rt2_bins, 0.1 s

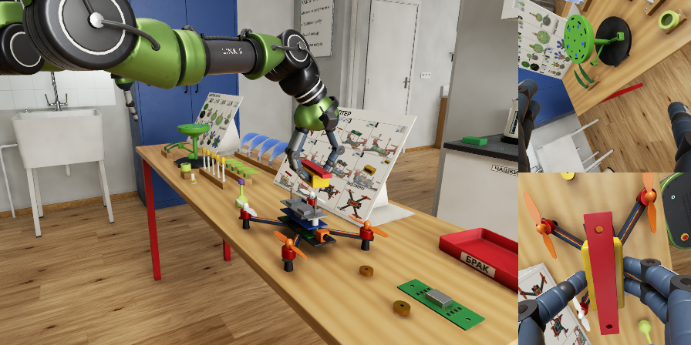R 563 -216 953, 1 1 -100, -92 39 0, 31, tips 0 -24 144, 12 24 146, -12 24 146. L 482 494 1065, 59 41 -70, -58 -39 -72, 126, tips 0 75 145, 12 -74 147, -12 -74 147. Base. Camera 47 -690 1148, 59 76 -27, 79 -62 -1

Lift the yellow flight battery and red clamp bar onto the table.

0 123 115 125 127 129 115 223 128 128 128 128 128 128 128 128 128 128 128 128 128 128 128 0 128 128 128 128 128 128 128 128 128 128 128 128
